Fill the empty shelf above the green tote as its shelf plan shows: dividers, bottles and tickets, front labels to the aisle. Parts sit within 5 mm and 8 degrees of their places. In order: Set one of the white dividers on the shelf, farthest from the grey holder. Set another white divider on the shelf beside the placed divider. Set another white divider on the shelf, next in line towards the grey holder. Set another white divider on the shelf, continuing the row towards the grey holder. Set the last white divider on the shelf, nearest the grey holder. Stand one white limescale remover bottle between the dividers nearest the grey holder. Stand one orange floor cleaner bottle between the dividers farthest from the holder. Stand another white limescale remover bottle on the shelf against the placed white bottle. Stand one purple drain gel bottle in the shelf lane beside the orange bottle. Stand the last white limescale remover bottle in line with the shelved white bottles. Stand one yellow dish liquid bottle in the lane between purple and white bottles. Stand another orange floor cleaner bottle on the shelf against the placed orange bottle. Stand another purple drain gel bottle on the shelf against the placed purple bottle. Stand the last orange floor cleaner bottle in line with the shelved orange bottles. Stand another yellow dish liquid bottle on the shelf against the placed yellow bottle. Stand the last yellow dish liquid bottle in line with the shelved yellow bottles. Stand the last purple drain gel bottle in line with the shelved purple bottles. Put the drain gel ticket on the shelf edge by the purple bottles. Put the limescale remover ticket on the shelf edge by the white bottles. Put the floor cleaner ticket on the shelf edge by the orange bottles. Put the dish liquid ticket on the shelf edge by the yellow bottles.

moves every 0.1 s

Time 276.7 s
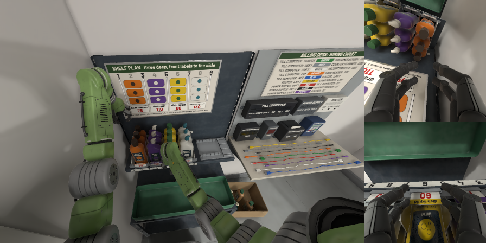C541 R482685357497596528401500489070t518457647i518543647m482542647r482459647e527642276 L421601372493593535407507463029t519523647i518477647m482477647r482523647e438589290

Rm500491500r500508500
Rm500493500r500507500
Rm500494500r500506500
Rm500495500r500505500
R501499498m500496500r500503500
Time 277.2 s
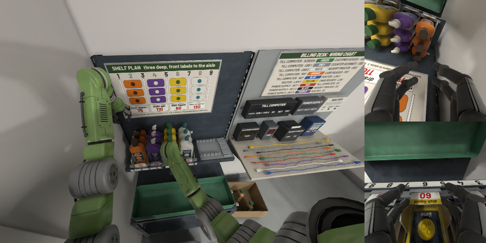C541 R482685357496596528401500489081t518452647i518548647m482542647r482458647e527642276 L421601372493593535407507463029t519523647i518477647m482477647r482523647e438589290

Rm500497500r500502500
Rm500499499r500501499
Rm500500499r500500499
Rm500501500r500499500
Rm500502500r500498500
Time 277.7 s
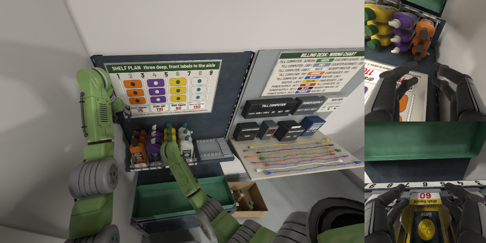C541 R482685356496596528401500489081t518451647i518548647m482544647r482456647e527642276 L421601372493593535407507463029t519523647i518477647m482477647r482523647e438589290

Rm500502500r500498500
R501499498m500504500r500496500 L501500497t500503500i500497500m500498500r500502500
R502496491m500504500 L503508493499500500500t500508500i500492500m500492500r500508500
R503492484r500497500 L505517487498500500500t500513500i500487500m500487500r500513500
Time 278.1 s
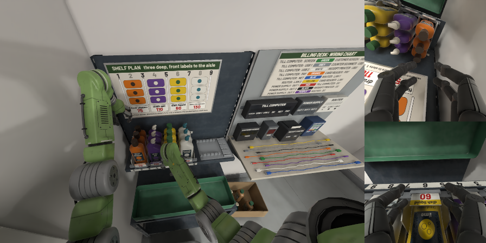C541 R483684354496596528401499489081t518451647i518548647m482547647r482453647e527642275 L422604371493594534407507463040t519528647i518472647m482472647r482528647e438590289

R505487480 L509529479496500500500t500516500i500483500m500483500r500517500
R508484480499500500500 L511540472495500499500t500517500i500482500m500482500r500518500
R520487484497500499500 L512548468494500499500t500512500
R533491488495500499500 L513551466493500499500
